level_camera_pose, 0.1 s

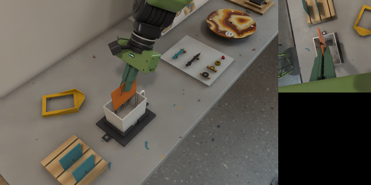R -42 601 516, -33 87 -38, -75 0 66, 2. Camera 743, 0 76 65, 100 0 0
R490650379467587462425500566002

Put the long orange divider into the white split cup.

R490653379467587462425500566000
